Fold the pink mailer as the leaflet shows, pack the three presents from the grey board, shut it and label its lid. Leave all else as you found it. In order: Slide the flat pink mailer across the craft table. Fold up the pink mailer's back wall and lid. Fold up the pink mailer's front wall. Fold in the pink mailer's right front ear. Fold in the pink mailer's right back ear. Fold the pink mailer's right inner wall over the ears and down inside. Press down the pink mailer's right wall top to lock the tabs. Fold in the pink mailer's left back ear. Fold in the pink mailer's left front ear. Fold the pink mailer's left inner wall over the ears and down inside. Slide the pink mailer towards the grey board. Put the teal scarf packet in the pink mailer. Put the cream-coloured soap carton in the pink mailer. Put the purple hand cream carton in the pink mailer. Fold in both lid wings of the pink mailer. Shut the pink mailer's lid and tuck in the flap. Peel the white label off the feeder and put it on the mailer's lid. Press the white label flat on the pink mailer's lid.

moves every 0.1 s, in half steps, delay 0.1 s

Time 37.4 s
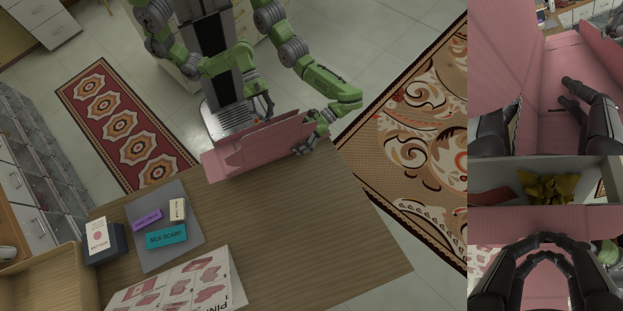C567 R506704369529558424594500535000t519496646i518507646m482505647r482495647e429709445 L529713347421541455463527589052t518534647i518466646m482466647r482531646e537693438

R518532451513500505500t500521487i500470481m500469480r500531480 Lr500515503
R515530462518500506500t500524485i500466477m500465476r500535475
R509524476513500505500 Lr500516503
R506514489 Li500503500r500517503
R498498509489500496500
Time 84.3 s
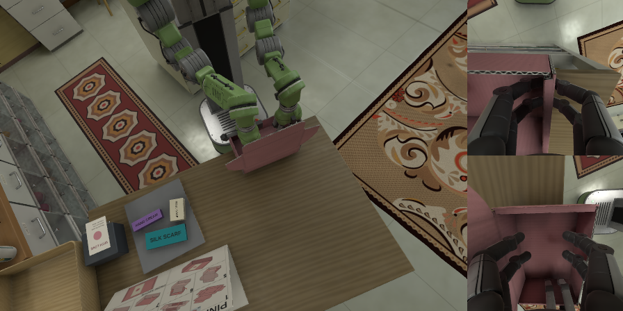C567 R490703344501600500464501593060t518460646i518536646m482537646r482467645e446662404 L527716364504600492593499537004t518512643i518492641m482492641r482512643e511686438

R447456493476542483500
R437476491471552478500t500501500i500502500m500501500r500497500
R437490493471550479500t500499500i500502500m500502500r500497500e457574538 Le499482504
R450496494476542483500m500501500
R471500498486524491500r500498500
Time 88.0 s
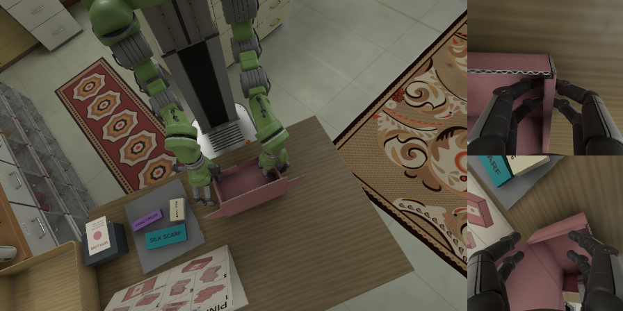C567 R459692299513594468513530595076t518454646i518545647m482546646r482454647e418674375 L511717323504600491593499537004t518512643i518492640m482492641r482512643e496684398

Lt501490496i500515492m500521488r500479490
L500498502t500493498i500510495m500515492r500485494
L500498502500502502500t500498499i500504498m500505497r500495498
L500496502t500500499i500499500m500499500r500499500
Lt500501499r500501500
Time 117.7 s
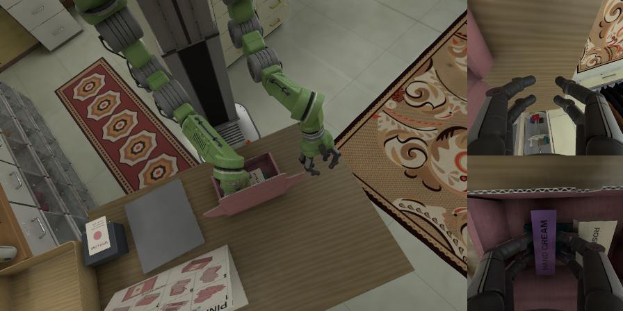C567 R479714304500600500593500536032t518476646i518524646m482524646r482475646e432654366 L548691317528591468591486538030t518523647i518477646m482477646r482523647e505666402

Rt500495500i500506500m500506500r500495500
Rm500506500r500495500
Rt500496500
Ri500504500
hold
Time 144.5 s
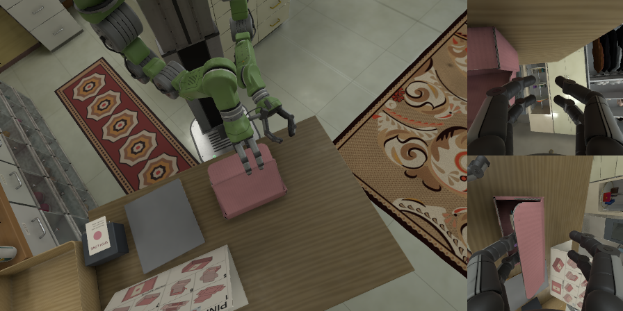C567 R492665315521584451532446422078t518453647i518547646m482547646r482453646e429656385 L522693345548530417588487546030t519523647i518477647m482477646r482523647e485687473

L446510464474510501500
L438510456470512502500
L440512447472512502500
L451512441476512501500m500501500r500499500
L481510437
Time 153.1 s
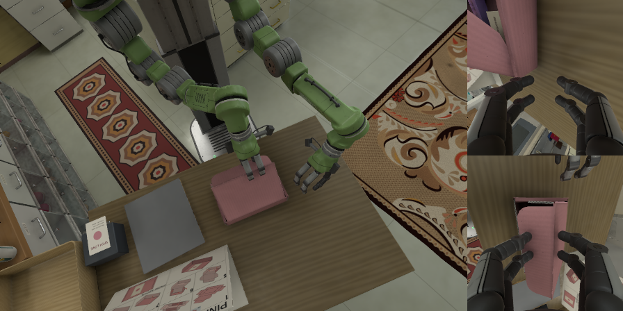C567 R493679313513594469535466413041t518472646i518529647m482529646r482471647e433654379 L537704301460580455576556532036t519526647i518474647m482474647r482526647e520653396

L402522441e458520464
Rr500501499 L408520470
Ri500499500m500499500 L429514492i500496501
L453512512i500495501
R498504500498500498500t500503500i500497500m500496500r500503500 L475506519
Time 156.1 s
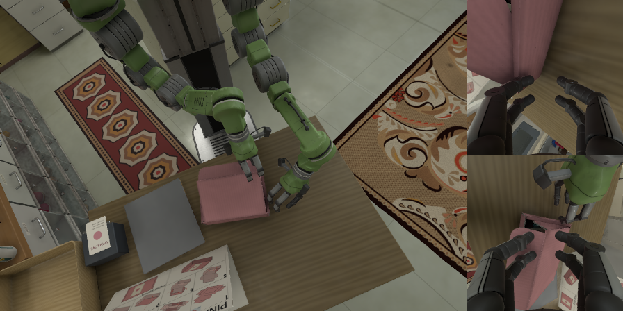C567 R492682312516592463536460416033t518475646i518524646m482525647r482477646e430663378 L515709290460580455576556533036t519526647i518474647m482474647r482526647e510664390

hold
hold
R499490504t500497500i500504500m500503500r500496500 L517496494
R498482509r500497500 L534492487500502500500
R496482511t500496500i500505500m500504500r500495500 L533492464500510500500
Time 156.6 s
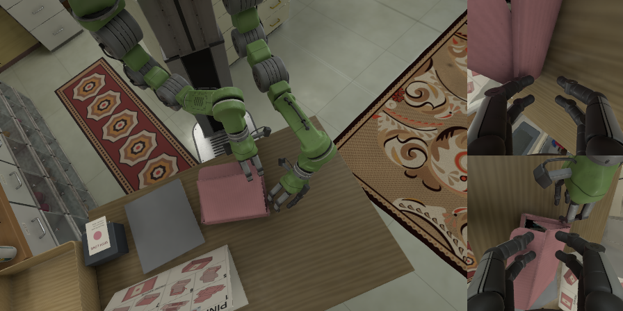C567 R492682312516592463536460416034t518475646i518525646m482525647r482475647e430662378 L516709290460580455576556533036t519526647i518474647m482474647r482526647e511663389

R494488509498502500500r500498500 L519494445500520500500
R491494508496504499500t500496500i500504500m500504500r500496500 L507494435500526498500
R489500508493506497500 L499496439500528498500
R484500512487512497500t500496500i500504500m500504500r500495500 L485494446500524498500
R479498515478518494500 L467494452498520498500
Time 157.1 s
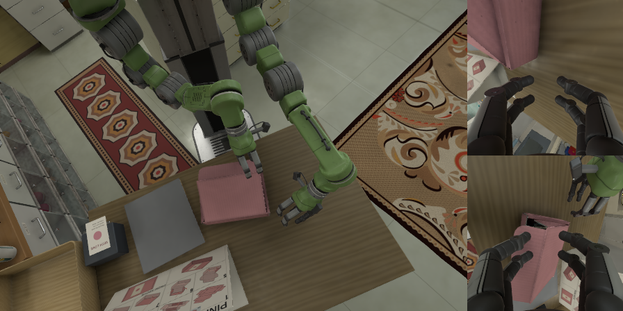C567 R491679314516590460534457416045t518469647i518531646m482530647r482470647e429663380 L522709277453580463581556519036t519526647i518474647m482474647r482526647e519651371

R477500517474522493500t500496500i500504500m500504500r500496500 L449496464498512498500
R479502515474524493500 L435498483500506498500
R480502510476522495500t500496500i500504500m500504500r500496500e491516516 L426504499e460550506
R483502508481518496500r500497500e488524519 L426506505e474546512
R487500507485512495500 L433506512e464550524
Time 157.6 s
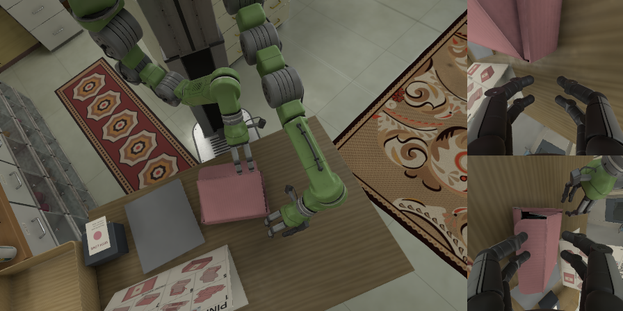C567 R486679317511579440516439422054t518465646i518535646m482535647r482465647e423670389 L509708269450580468582556510036t519526647i518474647m482474647r482526647e516646361

R493500506491508496500 L448500515e471542527
L464506524
L486498519
L495500517
L500498510
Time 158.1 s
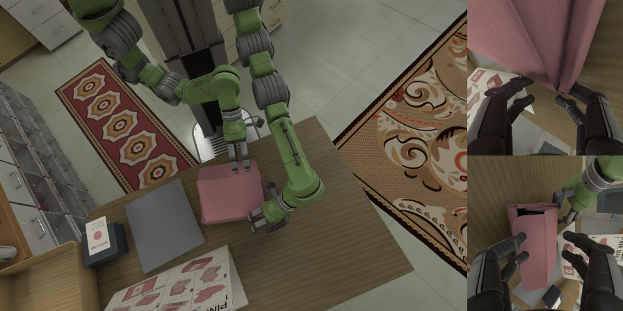C567 R484679317509574434509433426058t518463646i518537646m482537647r482463647e422674391 L498710272450580468583555511036t519526647i518474647m482474647r482526647e509657367

hold
hold
hold
L497498505500506500500
R496502501498500500500t500501500i500499500m500499500r500501500 L497498505500512500500
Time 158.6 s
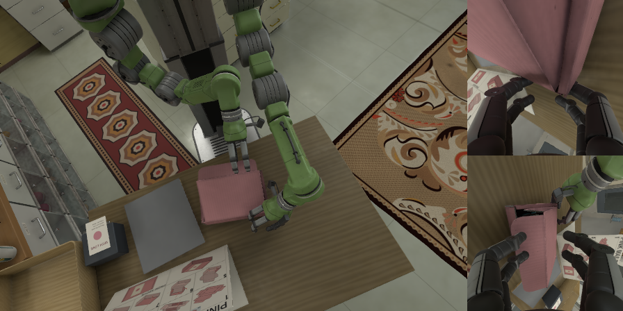C567 R484679317509575434509433426058t518463646i518537646m482537647r482463647e422674391 L498710273450580468582556510036t519526647i518474647m482474647r482526647e509657368

R494514501496500501500m500499500
R494528501494498499500
R497532495494498499500t500504499i500494499m500494499r500506499 L496498503
R499530486496498499500t500502500i500498500m500498500r500502500
R501526475506500501500t500503500i500495500m500495500r500505500
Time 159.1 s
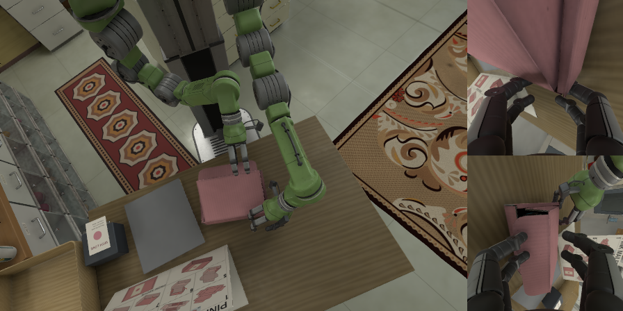C567 R484685316509572431510430429053t518465646i518534646m482534646r482466646e419677392 L497710274448580471583556506036t519526647i518474647m482474647r482526647e509656367

R502522471517500503500t500508499i500489498m500488498r500512498
R502518473517500503500t500515497i500479495m500479495r500521495
R502514479513500501500t500514497i500481495m500481495r500522495
R501510487504500499500t500510498i500488497m500488497 Li500500499
R498510492496500499500t500500501i500500501m500500501r500504500
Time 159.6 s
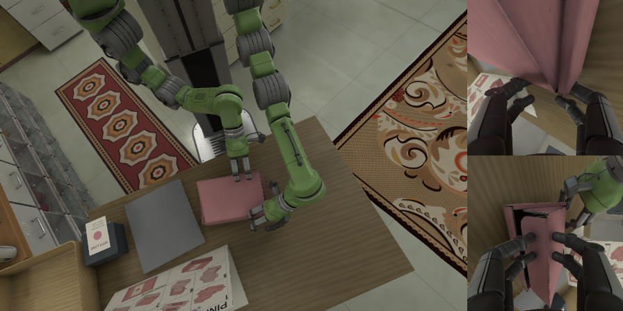C567 R485690310508579440511439421022t518479644i518516642m482516642r482478644e422675387 L497710273448580471583556506036t519526647i518474647m482474647r482526647e509656367

R499508496491498498500t500498500i500504501m500503501r500499500
R499506496489498498500t500497500i500505501m500505501r500496500 Li500499500
Rt500497500i500504500m500504500r500496500
Lt500499500
Li500499500
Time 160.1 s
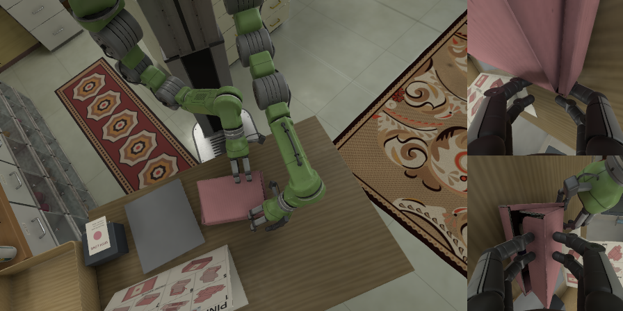C567 R485691309509576435511435425028t518476644i518520643m482520643r482475644e421677388 L497710273448580470583556506036t519526647i518475646m482474647r482526647e509656367

hold
R496504501t500495502i500506503m500506503r500496502
R497512505490500500500t500501501i500498501m500497501r500505501 Li500498501
R496520509483500497500
R497524513483500497500t500504500i500494500 Lt499499500
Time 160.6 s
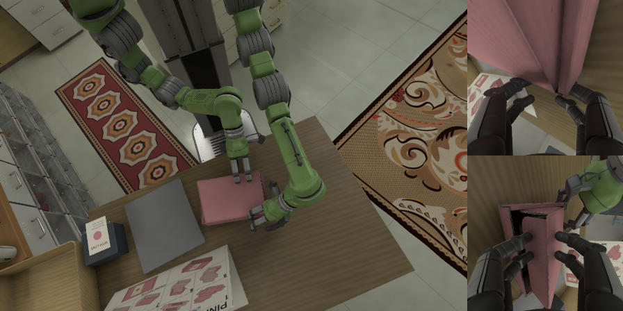C567 R485692310510573433511432427033t518474645i518523645m482522645r482474645e420678389 L497710273448580471583556506036t519526647i518474647m482474647r482526647e509656367

R497522515t500503500m500495499
R497518513509500502500
R498510509526500505500i500496499
R499504504534500505500 Lt501500500i500500499
R499504504538500504500i500497499m500497499r500503499
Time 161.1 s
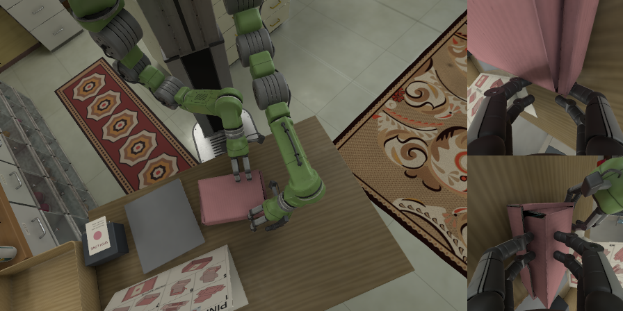C567 R484697312509577437511437423030t518475646i518521646m482521645r482475646e419680391 L497710273448580471583556506036t518525647i518473647m482474647r482526647e509656367

R499504506538500504500t500501500i500499500m500499500r500501500
R498504509536500505500t500499500i500501500m500501500r500499500
R498506509536500505500t500497500i500502500m500502500r500497500
R496510509536500505500t500499500i500499500m500500499r500499500 Li500501501
R496516509527500502500i500499500m500499500r500499500
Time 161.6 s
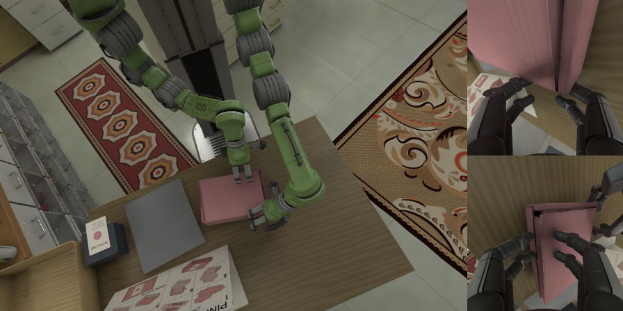C567 R484699314505594465513465407033t518475646i518524646m482523645r482475645e425670382 L497710273448580471583556506036t518525647i518474646m482474647r482526647e509656367

R498522509517500503500t500500501i500499500m500500501r500499500
R497526507511500502500t500499500m500501500
R497532507
Ri500496500
R498532502i500495500m500497501
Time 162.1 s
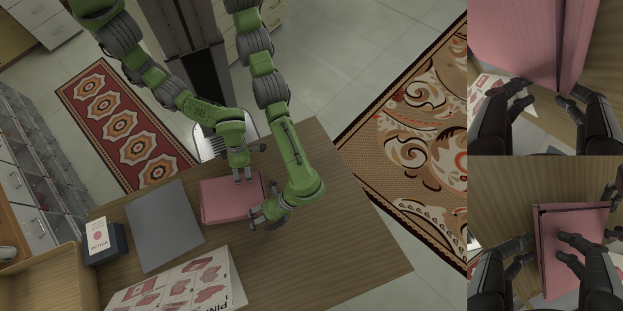C567 R484700316504597474513474404038t518474646i518528645m482526644r482474645e427666379 L497709274448580470583556506035t518526647i518475647m482474647r482526647e509656367

Ri500493500 L500500500500500500500
R498530502507498503500m500496502 Li500500499
Ri500493501
Rt500497500i500496501m500500502r500496500 Lt500500499i500499499
R497522505t500495501i500501502m500505504r500495501
R497512505t500496501r500496501
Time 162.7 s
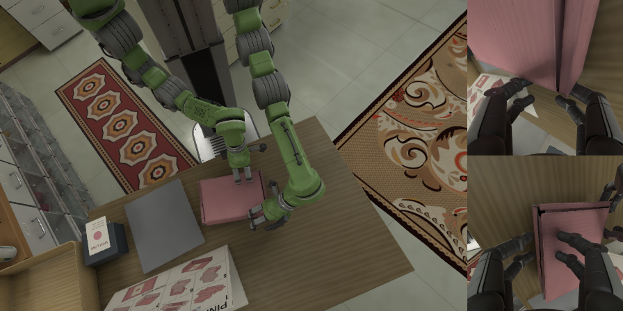C567 R484700315504596474514473405037t518473646i518526645m482525644r482474646e427666379 L497709274448580470583556505035t518526647i518475646m482474647r482526647e509656366

R496498503t500494501i500506502m500511504r500494501
R498486502504498501500i500506501m500512503r500495500
R498478500i500507500m500513502 Lt500500501i500500501
R496472501m500504499
R497482505t500499500i500502499m500499498r500499500
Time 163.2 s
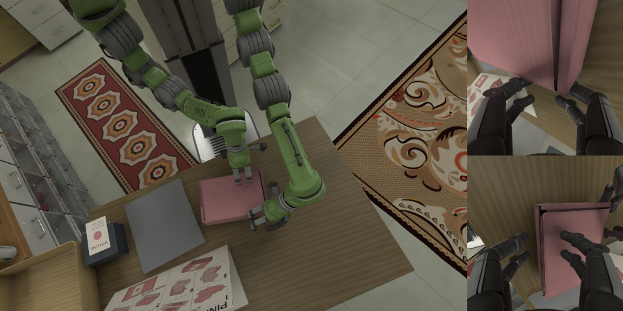C567 R484698316503597476515476404051t518466647i518533648m482537649r482466646e427664379 L497710273448580471583556506036t518526646i518474646m482474647r482526647e509656367

R499492504498500500500m500497498 Li500501500
Rm500498499
hold
hold
hold
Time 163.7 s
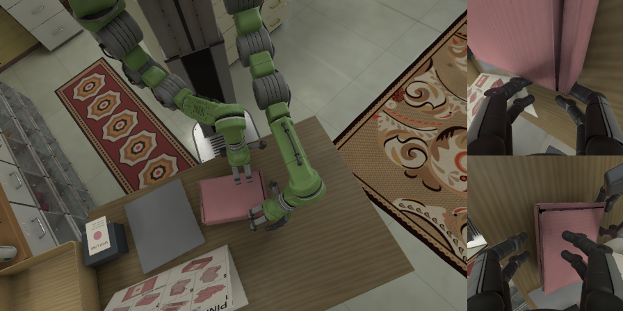C567 R484696316503597476515476404054t518465647i518535647m482535647r482466646e427663379 L497709273448580470583556506036t518526647i518474647m482474647r482526647e509656367

R496502503t500501500i500499500m500499500r500501500
R496506503t500506499i500492499m500492499r500508499
R498510500t500503500i500497500m500497500r500502500
R498510500t500504499i500494499m500494499r500505499
R498510500t500511498i500485497m500485497r500515497
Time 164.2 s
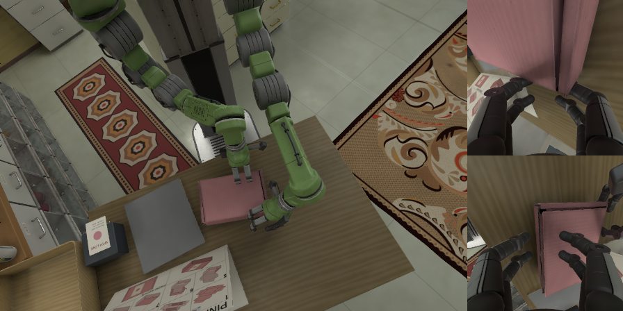C567 R484697316503597476515476404046t518469646i518531646m482531646r482470646e427664379 L497709273448580470583556506036t518526647i518474647m482474647r482526647e509656367

R498512502t500503500i500495500m500495500r500504500
R498512502t500499501i500502501m500502501r500498501
R498510502
R498512502i500507501
R498514502502500500500
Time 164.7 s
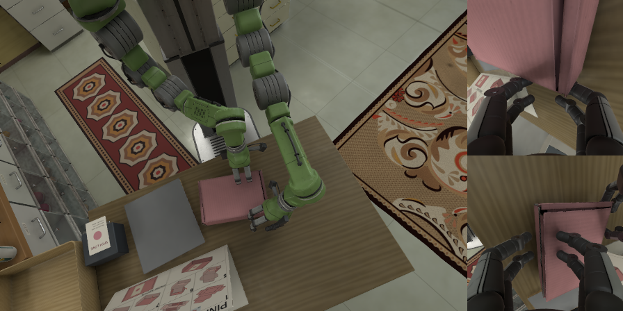C567 R484700316504597475515475404039t518471647i518526646m482528646r482472646e426665379 L497709274448580470583556506036t518526647i518474647m482474647r482526647e509656367

R498518500i500505501
R498522500504500501500i500505502
R500500500500500500500
R498500500502500502500i500505502
Ri500503501
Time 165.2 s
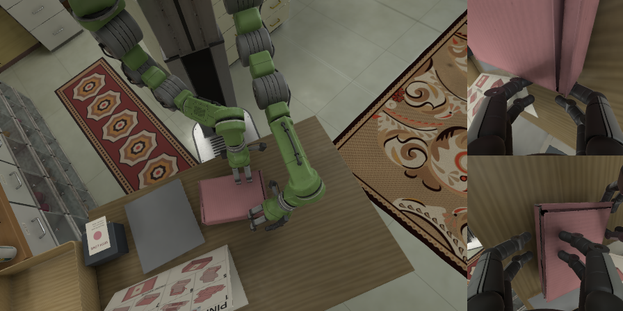C567 R484700316504597475515474404044t518471647i518531647m482530646r482471646e426666379 L497710274448580470583556506036t518526647i518474647m482474647r482526647e509656367

Ri500499500
Ri500497499
hold
hold
R497490505m500500501
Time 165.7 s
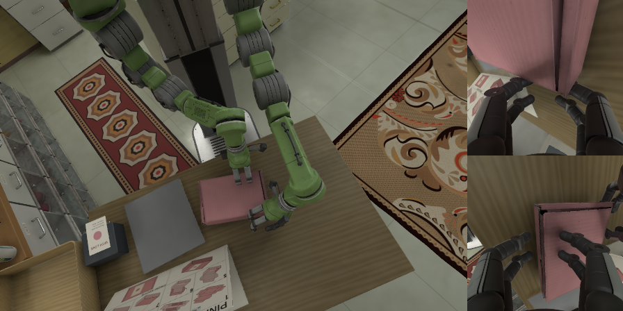C567 R484700316504597476515475404044t518471647i518531647m482530646r482471646e426665379 L497709274448580470583556506036t518526647i518474647m482474647r482526647e509656367

R496474511498500498500t500499500m500501501r500499500
R497468515483500497500
R497476513464500495500m500500499
R496488511451500492500i500501500m500500499
R496494509445500491500
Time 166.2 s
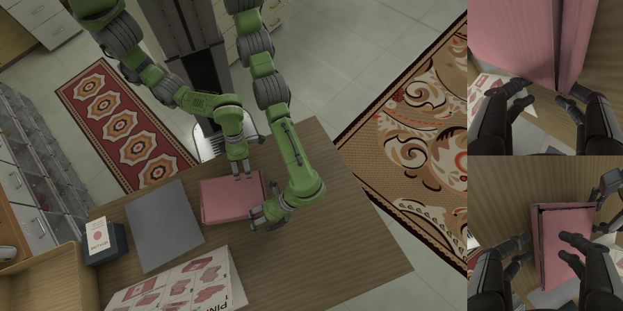C567 R483695317506591460514459410044t518470647i518530646m482530647r482470646e424667384 L497710273448580471583556506036t518526647i518474647m482474647r482526647e509656367

R497500496456500493500
R502508479475500497500
R504510471489500498500
R504508472
R502502479
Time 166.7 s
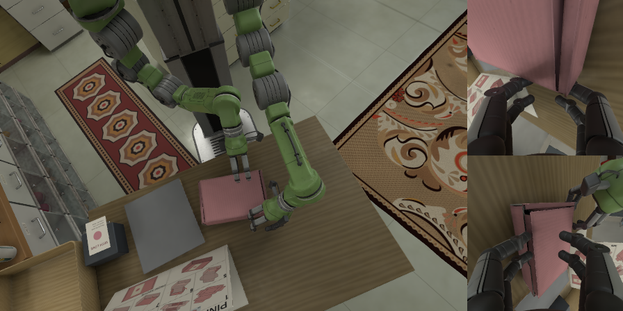C567 R484696313510577437512437423045t518470647i518530646m482530646r482470646e418677391 L497710273448580470583556506036t518526647i518474647m482474647r482526647e509656367

R500498482
R501490484500500500500
R501478485502502500500i500498500m500498500 Li500499500
R501468485504502499500t500508499i500493499m500493499r500510499 Lt500499499
R499462486504500501500t500510498i500491498m500491498r500512498 Li500498500
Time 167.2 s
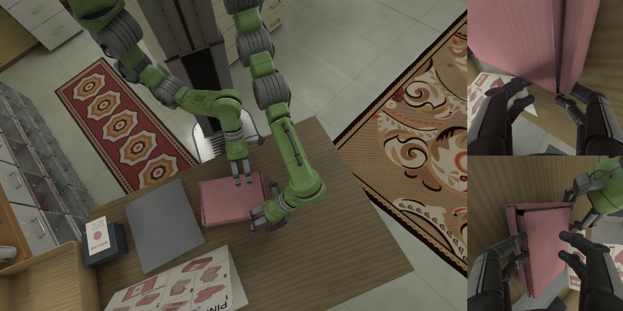C567 R485693309510579439512438422050t518464647i518530646m482530646r482465647e420676388 L497709273448580470583556506035t518527647i518475647m482474647r482526647e509655366

R501462484504500501500
R500464480506500501500
R501468477508500500500i500499500m500499500 Lt501499500i500497500
R501472475508502500500 Lt501498500
R502472471508502500500
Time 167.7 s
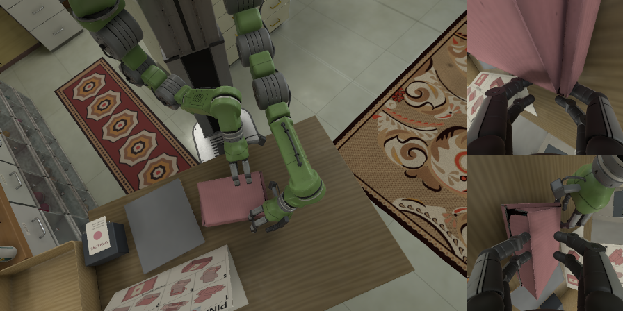C567 R485684307509583445513444418037t518469646i518522645m482522645r482468645e426668383 L497709273448580470583556506035t518526646i518476647m482474647r482526647e509655366

R502474469508500500500i500501500m500501500r500507500 Lt500498500i500496500
R501478467510500500500t500503500i500503501m500503501r500505501
R503482467510500500500t500501500i500504501m500504501r500503501 Li500496500
R503484467510500500500i500505501m500505501r500502501 Li500496500
R502484471508500500500t500501500i500504501m500504501r500502501
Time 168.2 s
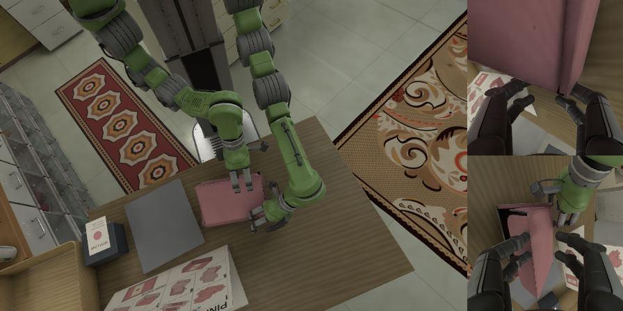C567 R486675300507589455513454412040t518469646i518525646m482525646r482468645e431658374 L497709273448580470583556507035t518526647i518475647m482474647r482526647e509655366

R499480486504500501500 Li500495500
R497474507t500504500i500499500m500499500r500506501
R494472522t500505499i500496499m500496499r500508500
R494472530t500505499
R495482524t500498501i500504501m500504501r500498501 Lt500501500i500499500
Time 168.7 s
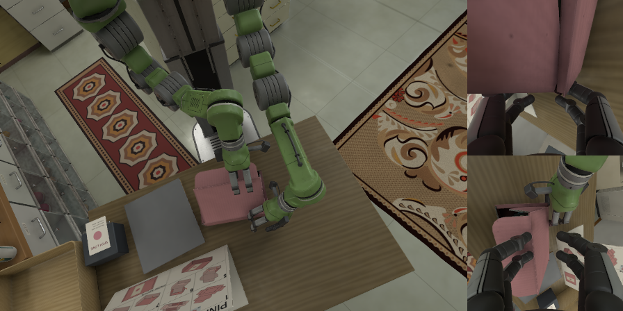C567 R486669300506591458514458410037t518472646i518525646m482525646r482473646e433651371 L497710273448580470583556506037t519525646i518472646m482474647r482526647e509656367

R496492511m500506501
Li500501500
hold
R498498502i500501500
R492496520496494503500 Li500502500
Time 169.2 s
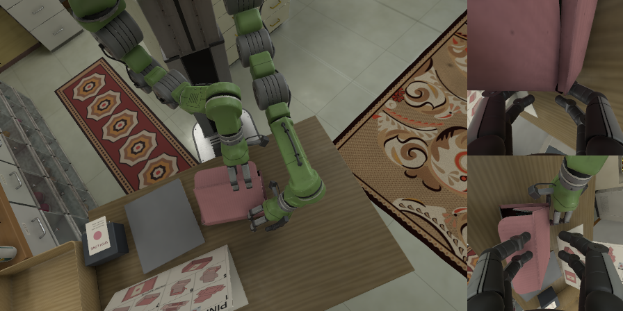C567 R486668301506590458514457411044t518470647i518530647m482530646r482470647e433651373 L497710273448580470583556506038t519526647i518472646m482474647r482526647e509656367

R485494546489486506500
R474494573480474512500 Li500502500
R465494587475462518500
R457502589473452526500
R451514578474444532500
